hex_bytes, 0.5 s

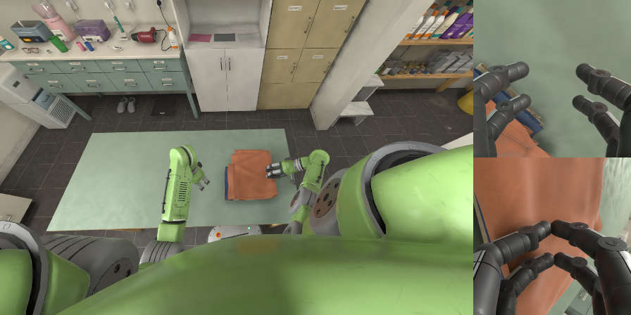R 170 797 310, -79 61 -2, -61 -79 -1, 0, tips 18 -7 146, 18 6 146, -18 8 145, -18 -5 145. L -187 740 248, 0 100 0, -78 0 63, 44, tips 18 30 147, 18 -30 147, -18 -30 146, -18 30 146. Base. Head -12 63. Camera 872, 0 89 45, 100 0 0

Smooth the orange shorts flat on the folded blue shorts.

7FE765874800800800FFF80094173180064D6B280064D6BF8009C36BB800800800800800800A6B800800800800800800800800800800800800800800800800800
